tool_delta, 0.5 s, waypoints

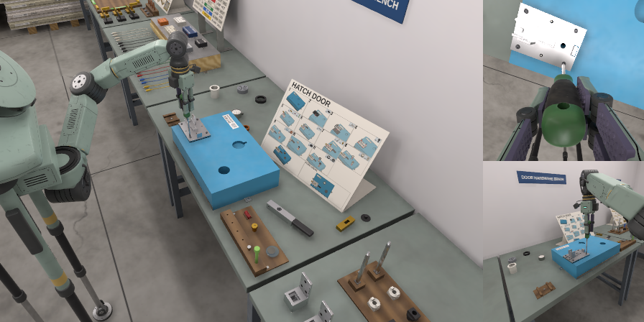R -217 783 1189, 0 100 1, 73 0 -69, 30. Base. Camera 1042, 0 67 74, 100 0 0

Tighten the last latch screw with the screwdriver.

R500497500500500546471 B500500500
